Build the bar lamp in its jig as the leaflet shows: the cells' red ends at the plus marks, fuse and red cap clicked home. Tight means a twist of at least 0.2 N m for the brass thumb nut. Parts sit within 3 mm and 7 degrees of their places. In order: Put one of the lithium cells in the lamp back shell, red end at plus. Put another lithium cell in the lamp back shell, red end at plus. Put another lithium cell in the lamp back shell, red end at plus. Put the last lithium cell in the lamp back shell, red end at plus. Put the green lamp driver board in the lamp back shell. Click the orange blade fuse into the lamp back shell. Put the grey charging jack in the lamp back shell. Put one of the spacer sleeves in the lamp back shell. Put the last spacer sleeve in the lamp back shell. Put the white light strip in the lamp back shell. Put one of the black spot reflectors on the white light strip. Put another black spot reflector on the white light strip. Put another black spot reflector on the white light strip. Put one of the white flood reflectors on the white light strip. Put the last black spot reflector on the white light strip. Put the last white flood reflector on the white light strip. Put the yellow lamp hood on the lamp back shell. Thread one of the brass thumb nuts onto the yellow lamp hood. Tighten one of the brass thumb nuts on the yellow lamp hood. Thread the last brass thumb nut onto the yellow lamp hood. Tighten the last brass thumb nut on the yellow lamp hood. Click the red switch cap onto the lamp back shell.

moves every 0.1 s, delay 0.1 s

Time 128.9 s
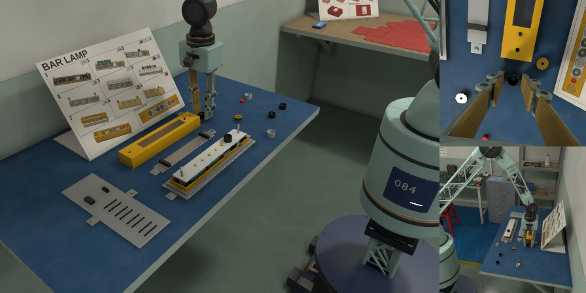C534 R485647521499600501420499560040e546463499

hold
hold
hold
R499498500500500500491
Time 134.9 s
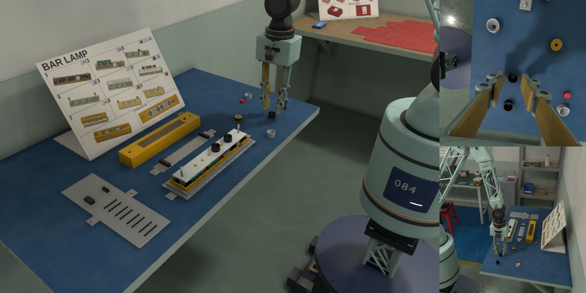C534 R546643522501600500420501560040e575444505

R500511500
R500507500
hold
hold
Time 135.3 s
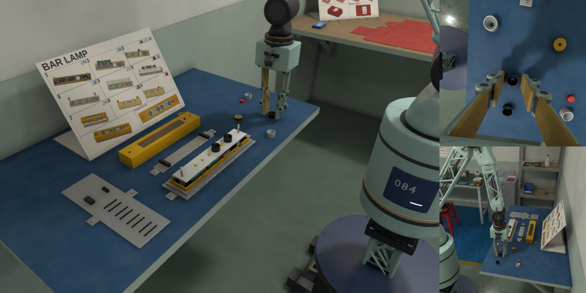C534 R546647522500600500420500560040e571448508

hold
R500500500501500500479
hold
hold
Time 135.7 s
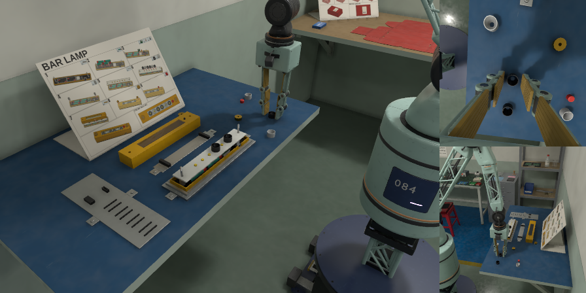C534 R546647522500600501420500560040e571448507

hold
hold
hold
R500498500
R500489500500500500492
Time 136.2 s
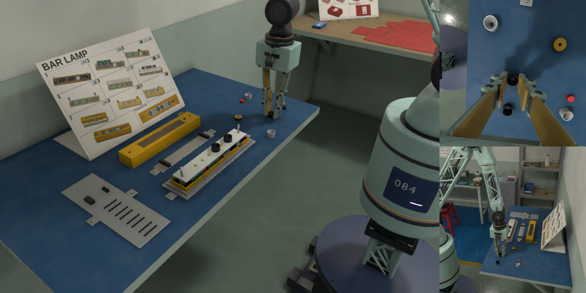C534 R546647522500600501420500560025e571448507

R498477498
R491467488
R481464476
R472469463499500499500
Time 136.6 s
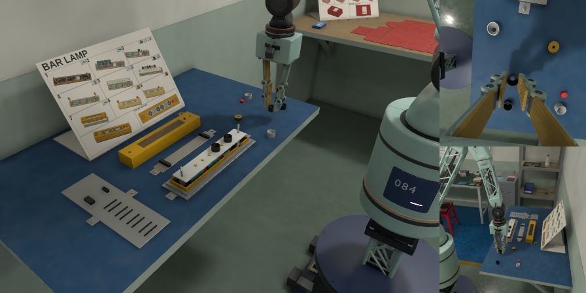C534 R545638520499600501420499560024e578441501

R466479455
R462487451
R461492449497500501500
R461496449
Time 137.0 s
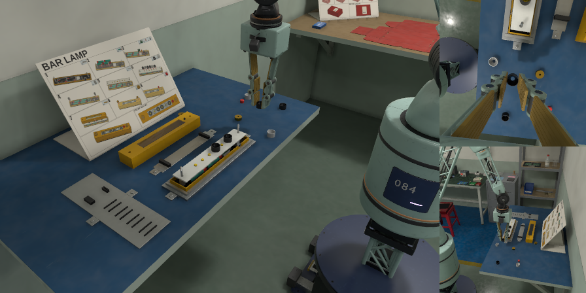C534 R531627502501600503420499560024e580437484

R461498449
R461499449
R461500448
R461502449
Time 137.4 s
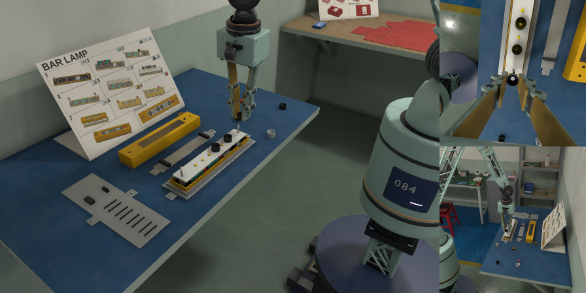C534 R516626483501600503420499560024e572439471

R462505450
R466508455
R472512463
R482515476
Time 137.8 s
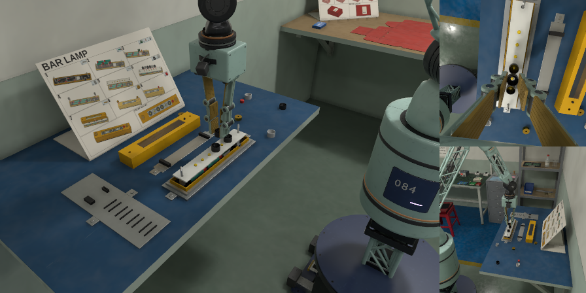C534 R498627459502600502420500560024e563445459

R491515488
R496509495
hold
hold
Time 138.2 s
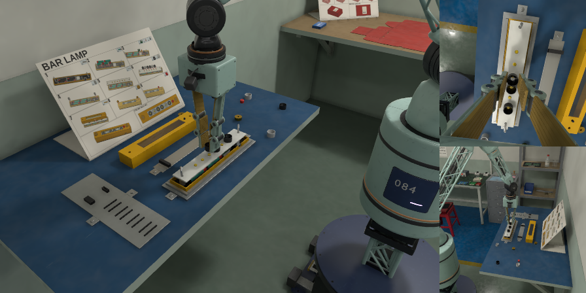C534 R492632452500600500420500560024e557449455

hold
R500505500500501500500
R500510500
R499512500
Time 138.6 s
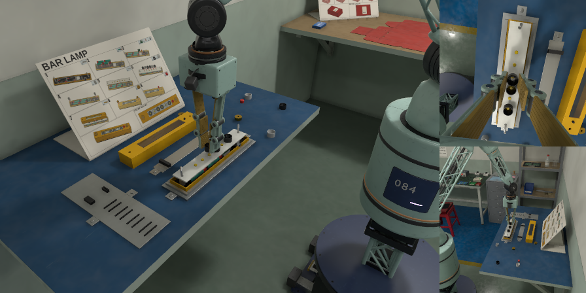C534 R493633452500600500420500561024e556449456

R500510500
hold
hold
R500501500
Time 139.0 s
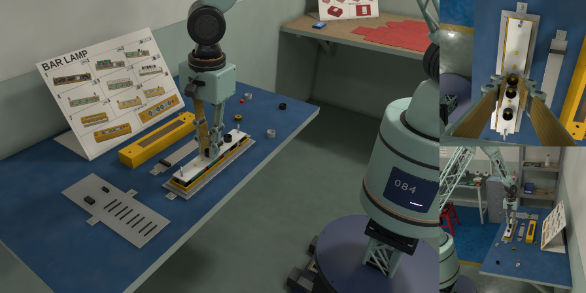C534 R492637452500600500421500561024e554451456

hold
hold
R500501500500500500515
hold
hold
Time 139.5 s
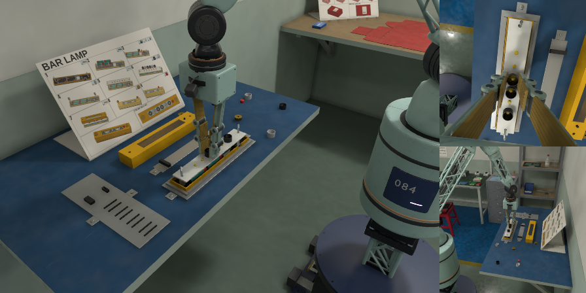C534 R492637452500600500421500561024e554452456

hold
R500498500
R500488501
R502478505
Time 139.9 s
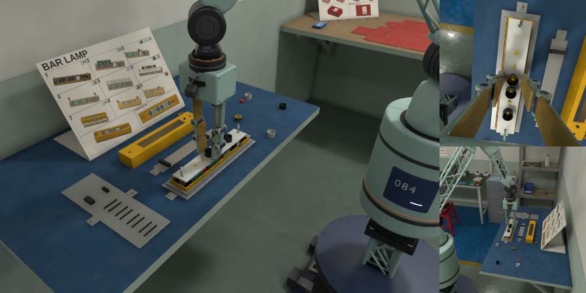C534 R492637452500600500421500561040e554452456

R508476523
R514480543
R519489555
R520496559
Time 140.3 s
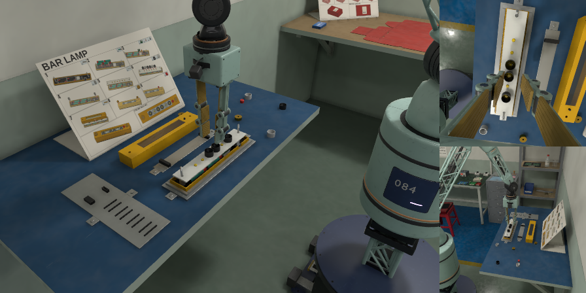C534 R496628462499600500420500561040e562445462

R520502561
R520503561
R521505561
R521506561
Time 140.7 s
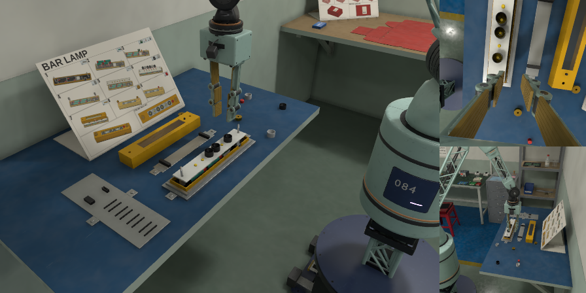C534 R504627488499600498421500561040e567443478

R520506561503499499500
R520506561
R520506561
R520507561
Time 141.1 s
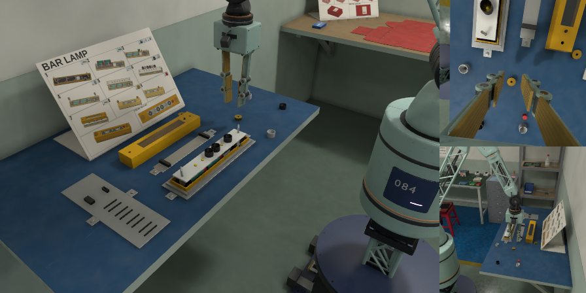C534 R514630515499600498420501560040e571444494

R521507561
R520508560
R519509555
R516509548
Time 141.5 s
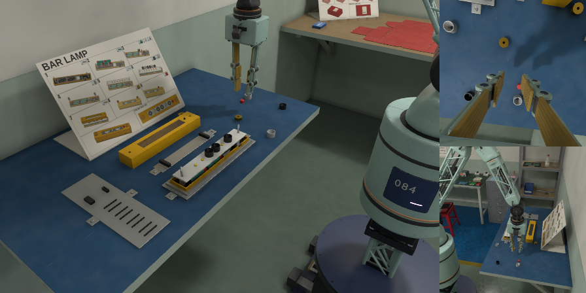C534 R523633541499600498420501560040e574447511

R511509534
R507509521
R503506510
hold
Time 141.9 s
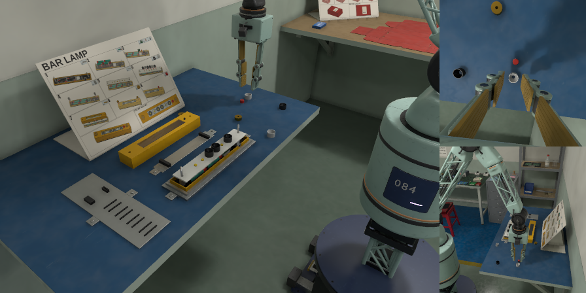C534 R528636557499600498420501560040e576450521

hold
R500500500
R500501500
R500508500
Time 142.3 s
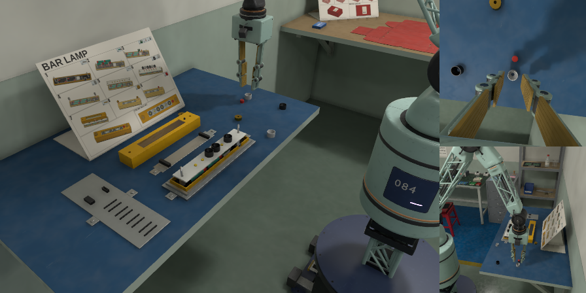C534 R528637558500600500420500560040e575450521

R500515500
R500517501
R500515500
R500513500
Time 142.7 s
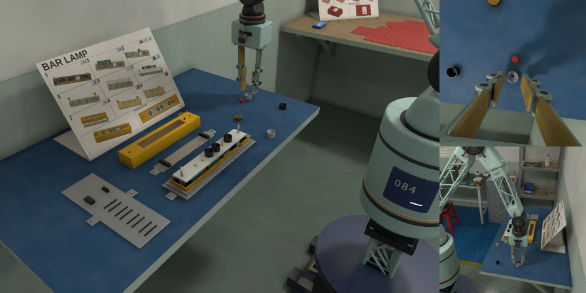C534 R528641558500600500420500560040e572454523

R500511500
R500506500
R500502500
hold
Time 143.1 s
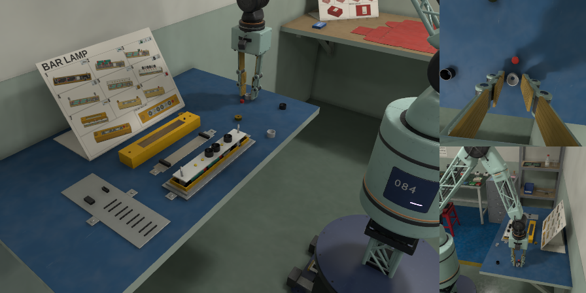C534 R528647558500600500420500560040e569456525

hold
R500500500500499499479
hold
R500500500500500500500
hold
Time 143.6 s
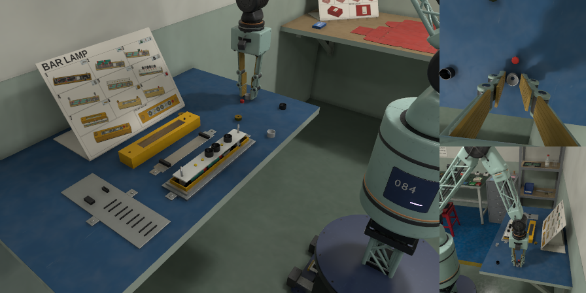C534 R528647558501600500419501559028e569457525

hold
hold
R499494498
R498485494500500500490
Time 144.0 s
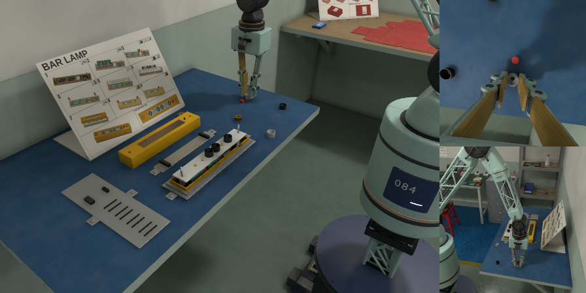C534 R528647558500600500420500559025e569456525

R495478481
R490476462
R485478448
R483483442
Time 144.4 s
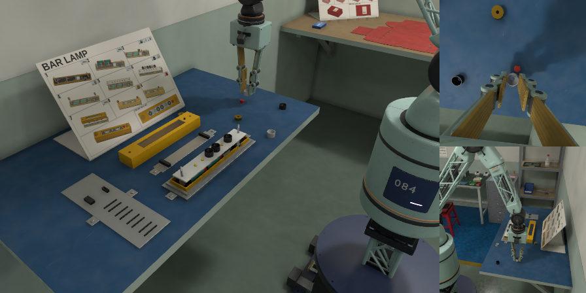C534 R526638549500600501420499560026e572450516

R483488440
R483490438
R483491438497501500500
R483493438
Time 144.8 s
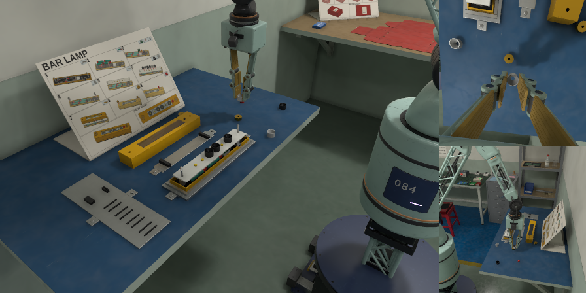C534 R518632523501600503420499560025e571445497

R483493438
R482493438
R482495438
R483497438
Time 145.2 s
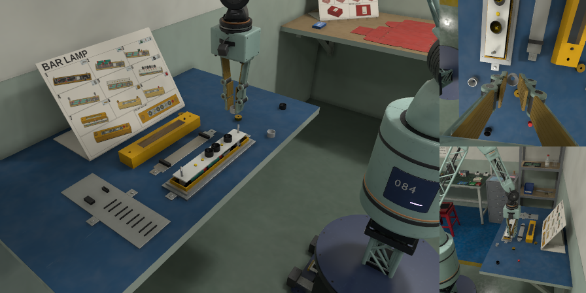C534 R511628496501600503420499560025e569442480

R484500442
R485505448496500501500
R489510461
R494513478
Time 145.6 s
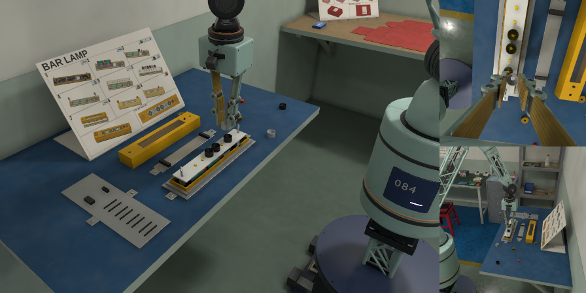C534 R504628470501600503420499560025e565443465

R497512491
R498507497
hold
hold
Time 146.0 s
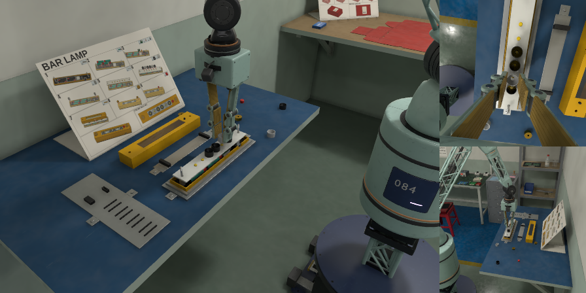C534 R502633464500600500420500560025e561446463

hold
R500504500501500500500
R500508500
R500511500501500500500
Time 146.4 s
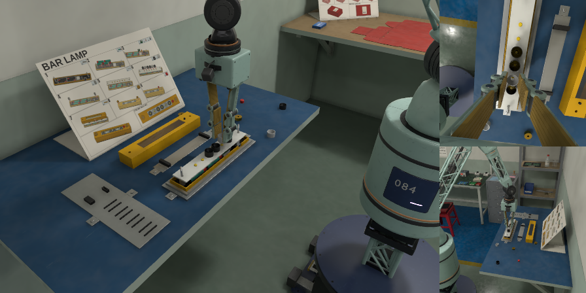C534 R502633464500600500420500560025e561446463

R500510501501500500500
R499506500
R500502500
hold
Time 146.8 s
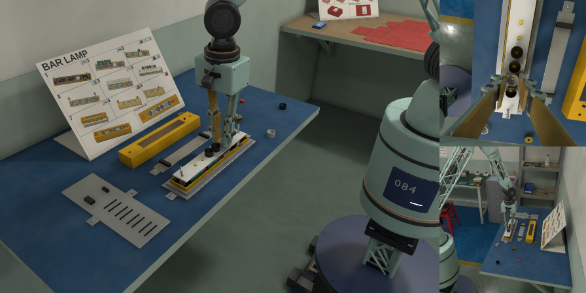C534 R502637464500600501420500560025e557449462

hold
R500500500500500500515
hold
hold
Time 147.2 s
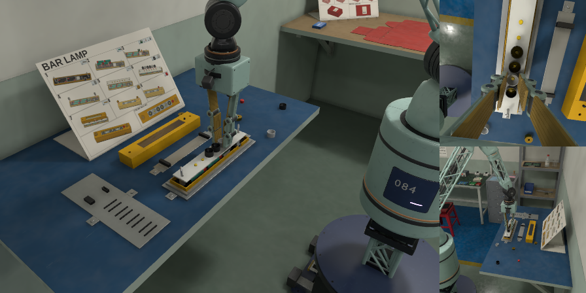C534 R502637464500600501420499560025e558449462

hold
R500499500
R500490501
R503482504
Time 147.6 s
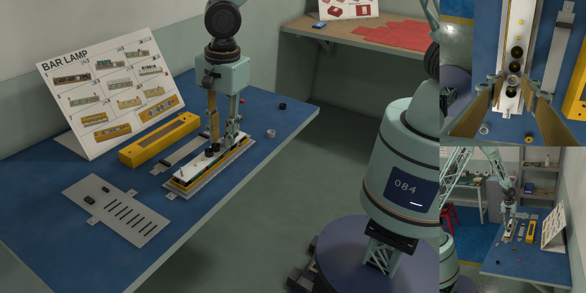C534 R502637464500600501420499560040e558448462

R516483520
R528490536
R535496546
R536499547
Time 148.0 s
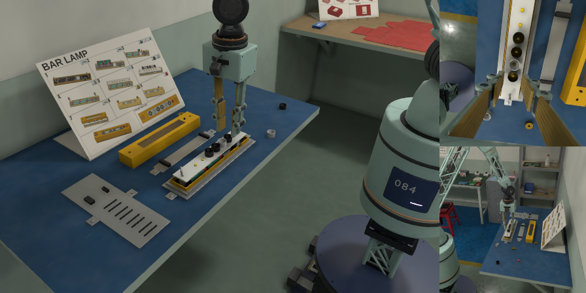C534 R508631473500600501420499560040e566443467

R538502548500500499500
R538502548
R537503549
R538504548
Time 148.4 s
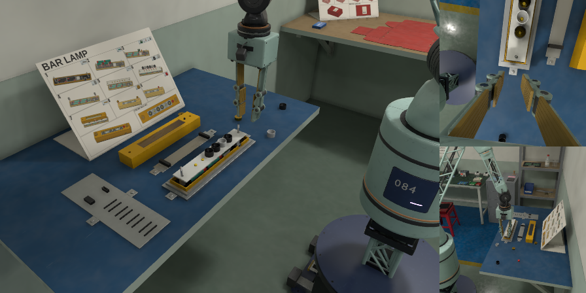C534 R522631491499600499420500560040e574439482

R538504548
R537504548
R538505549
R537505547
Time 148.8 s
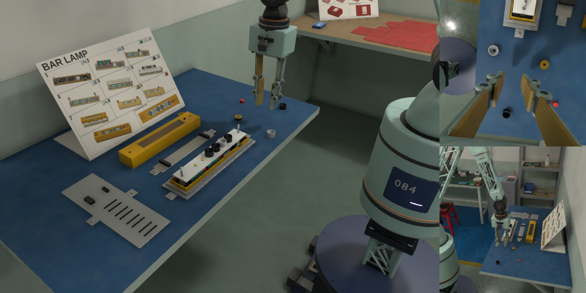C534 R541632515498600498420500560040e582438496

R534506542
R528507536502499498500
R520507526
R513507516
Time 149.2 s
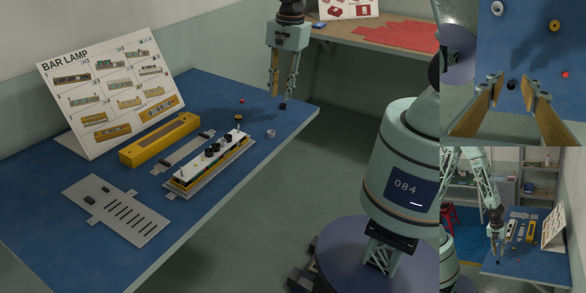C534 R555635533498600498420500560040e588439510

R506505507
hold
hold
R499508500502500499500
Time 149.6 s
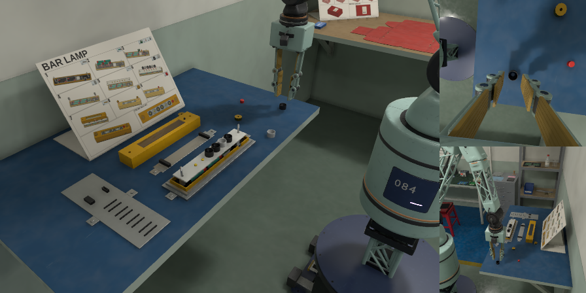C534 R559637537499600499420500559040e589441514

R499516500502500499500
R499517500
R500514500
R500513500501500500500
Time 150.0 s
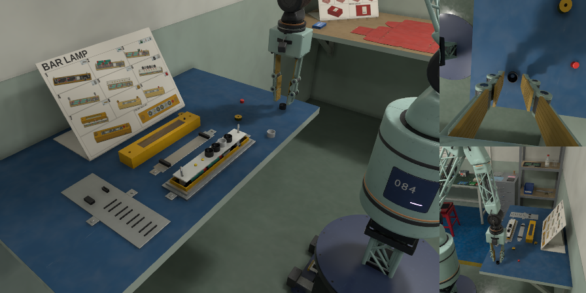C534 R558642537501600501420500560040e583444516

R500512500
R501506500
R501501500
hold
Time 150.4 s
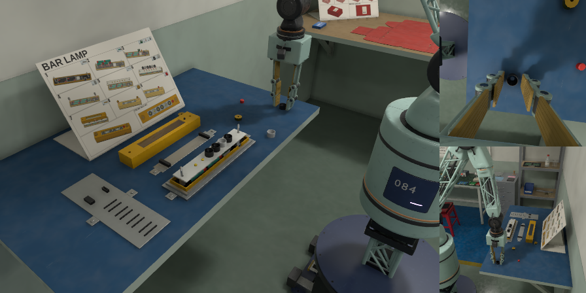C534 R558647537501600501420500560040e579447519

hold
R500500500500501500479
hold
R500500500500500500500
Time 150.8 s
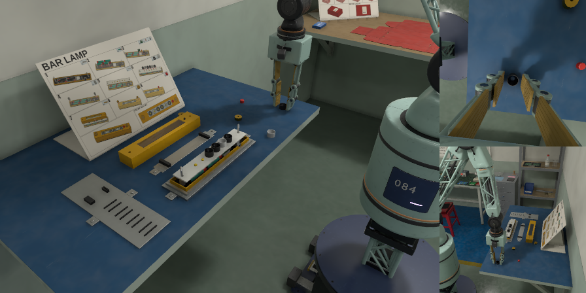C534 R558647537501600501420500560040e579447519

hold
hold
hold
R500498500500500500492
R500488500
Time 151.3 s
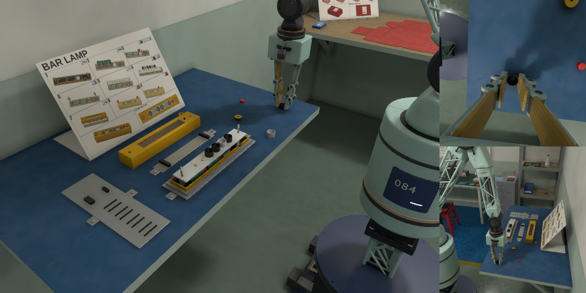C534 R558647537501600501420500560025e579447519

R498476498
R489466486
R479464472
R470471461
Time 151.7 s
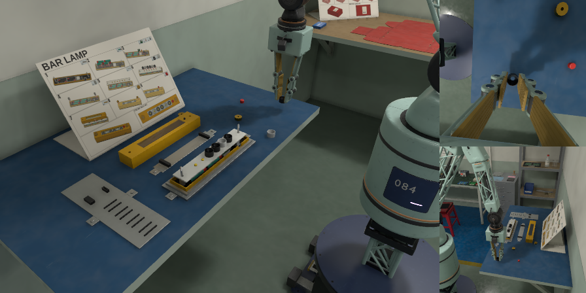C534 R556637535500600502420499560024e586441511

R465481455
R462489451
R462493449
R461496448496500502500
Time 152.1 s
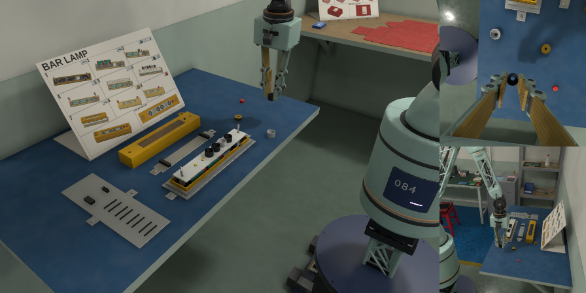C534 R542627516502600504420499560024e585436492

R460498447
R460499447
R459499447
R460499446
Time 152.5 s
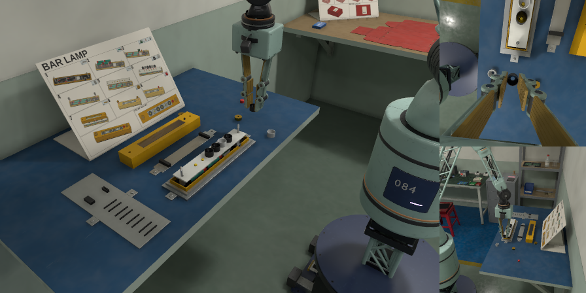C534 R525626494502600504420499560024e578437478

R460500446
R460500447
R460500447
R460502447
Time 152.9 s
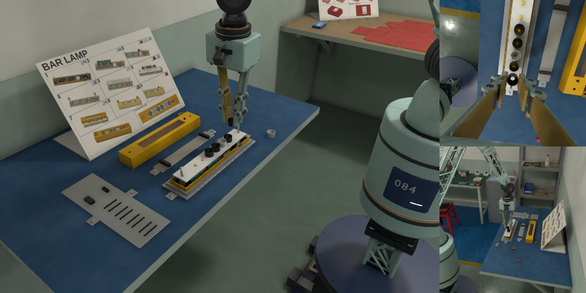C534 R507625471502600503420499560024e569441465

R460504447
R463508451
R468512457497500502500
R477515470
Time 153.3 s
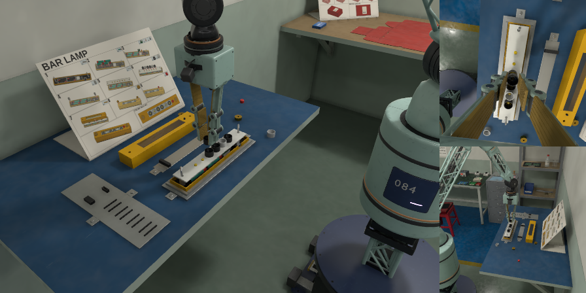C534 R490626449502600503420500560024e559448453

R487516484497500502500
R495511494
R498505498
hold
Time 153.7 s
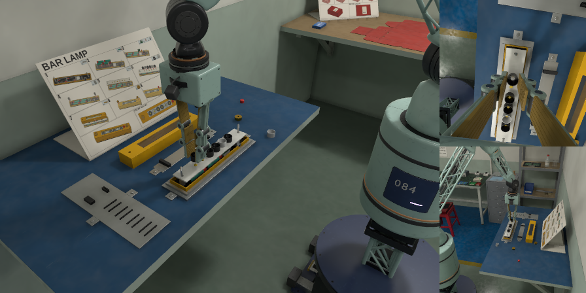C534 R483632440501600501420500560024e553453448

hold
R500505500
R500509500
R500511500501500500500
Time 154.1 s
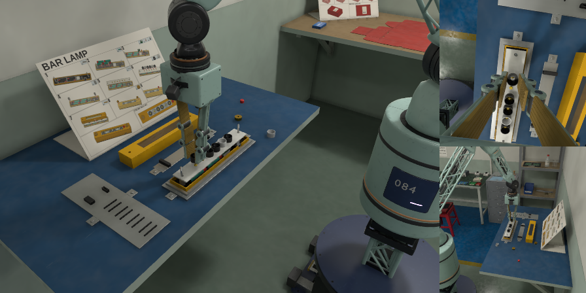C534 R483632440500600500420500560024e552453449

R501509500
R501506500
R500502500
hold
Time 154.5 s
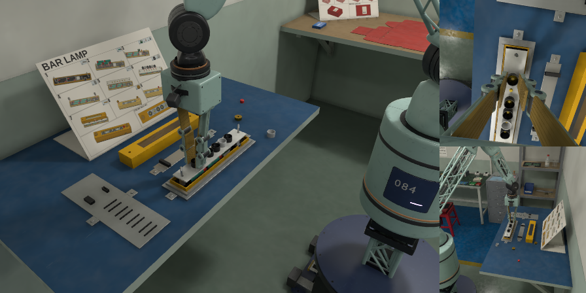C534 R484637440500600501420500561024e550455448

hold
R500501500500500500515
hold
hold
hold
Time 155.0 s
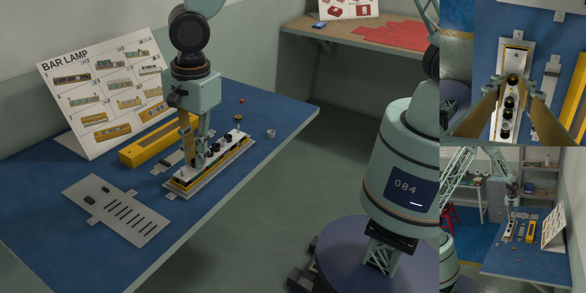C534 R483637440500600501420500561029e550455448

hold
hold
R500496500
R500489500
R500481500
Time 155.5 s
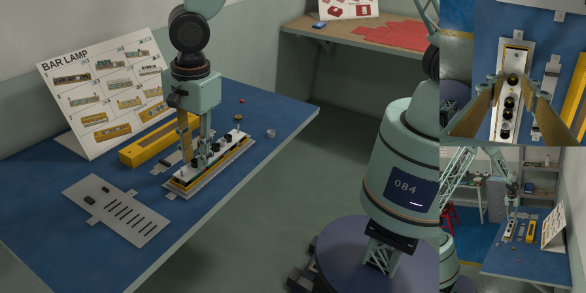C534 R483636440500600501420500561040e550455448

R500476500
R500477500
R500483500
R500490500
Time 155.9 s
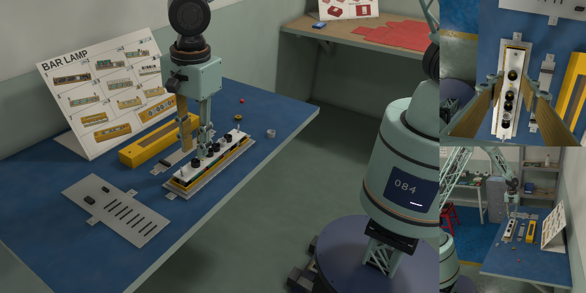C534 R484627440500600501420499561040e556450449

hold
hold
hold
hold
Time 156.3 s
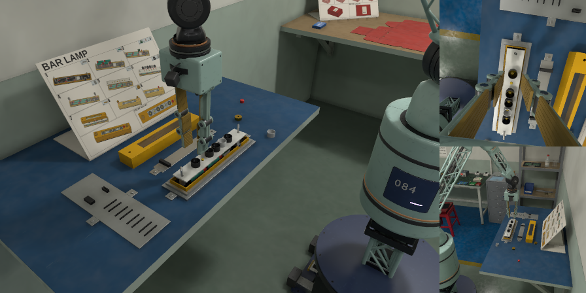C534 R484624440500600501420500561040e558449449

B500501500
B500509500
B501521500
R501499499500500500500 B501528500
